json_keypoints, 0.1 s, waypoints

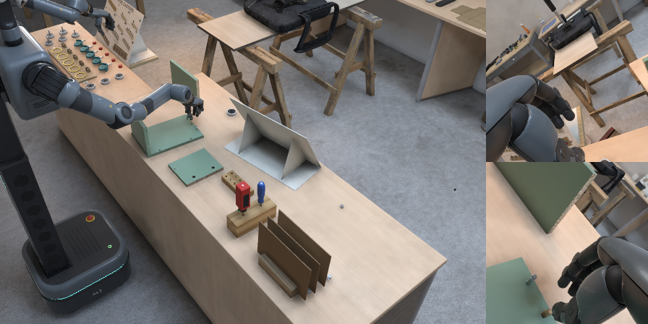R 703 -105 64, -1 1 -100, 92 40 -1, 18, tips 17 30 123, 25 65 124, 6 64 124, -13 40 67. L 555 422 338, 11 3 -99, -96 -26 -11, 36, tips 17 -21 124, 26 -73 125, 6 -73 124, -15 -74 121. Base. Camera -251 -1741 1466, 45 59 -67, 80 -61 1
{"right": {"points": [703.9, -105.7, 184.2, 685.2, -112.6, 64.3, 719.9, -97.4, 64.0], "thumb": [17.0, 29.7, 123.2], "index": [25.1, 64.7, 124.2], "middle": [5.6, 63.7, 124.2], "ring": [-13.1, 40.3, 66.6]}, "left": {"points": [542.1, 418.3, 457.7, 528.1, 414.6, 335.4, 581.9, 429.3, 341.6], "thumb": [16.7, -20.6, 123.6], "index": [25.9, -73.4, 124.9], "middle": [5.6, -73.1, 124.5], "ring": [-15.0, -73.8, 121.4]}, "base": [0.0, 0.0, 0.000]}

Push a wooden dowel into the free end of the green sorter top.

{"right": {"points": [704.6, -103.6, 181.5, 686.5, -111.3, 61.5, 721.7, -95.6, 61.4], "thumb": [17.0, 29.3, 123.5], "index": [25.2, 64.8, 124.3], "middle": [5.6, 63.6, 124.2], "ring": [-13.5, 40.2, 66.0]}, "left": {"points": [542.4, 418.0, 458.0, 528.3, 414.2, 335.6, 582.1, 428.9, 341.8]}}
